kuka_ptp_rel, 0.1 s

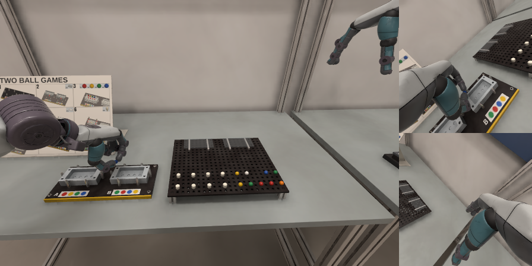R joints 41 90 32 94 90 -89 4, 602 -676 1138, 0 0 -100, 100 0 0, 119, tips 21 -14 152, 30 130 154, 6 130 155. L joints 125 45 -89 110 70 -51 29, 771 28 868, 7 -8 -99, -73 67 -11, 0, tips 24 -45 133, 28 -72 135, 9 -55 81. Torso joints 272. Base. Head -23 31. Camera 263 -35 1243, 79 -34 -52, -39 -92 0

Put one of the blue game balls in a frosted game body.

R: PTP_REL {A1 0.00, A2 0.19, A3 -0.01, A4 -0.09, A5 0.15, A6 0.06, A7 0.01}
L: PTP_REL {A1 -0.10, A2 1.44, A3 0.17, A4 -1.37, A5 2.60, A6 0.99, A7 -4.13}
SET_torso({t1 -1.3})
